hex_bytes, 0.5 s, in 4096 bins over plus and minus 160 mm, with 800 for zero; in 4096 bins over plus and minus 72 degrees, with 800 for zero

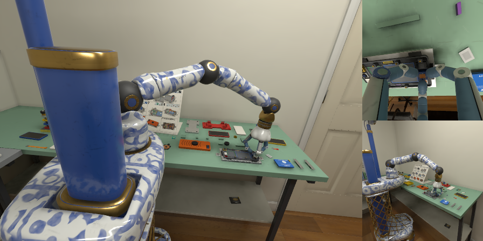R 381 482 738, -11 99 -3, 72 5 -70, 19, tips 0 -18 133, 15 8 133, -15 9 133. Base. Camera 504, 2 40 92, 100 -5 0

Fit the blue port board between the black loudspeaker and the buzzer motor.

809803849800800800F7C8008008008008008007F37FD808800800800
